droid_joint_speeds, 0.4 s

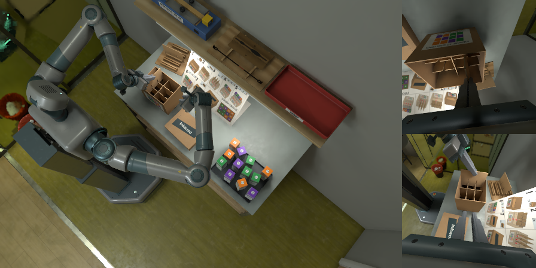R joints 90 67 -80 111 -61 75 -50, 524 -267 262, -2 57 -82, 100 4 0, 16. L joints 103 8 -103 130 61 -95 126, 519 -23 206, 62 3 -79, -4 100 0, 2. Torso joints 754. Base. Camera 181 -809 1723, 17 22 -96, 67 -74 -5

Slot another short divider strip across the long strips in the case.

[0.00, 0.00, 0.00, 0.00, 0.00, 0.00, 0.00, 0.88, -0.13, -0.03, -0.13, -0.02, -0.17, 0.00, 0.06, 1.00, 0.001, 0.000, 0.000, 0.000]
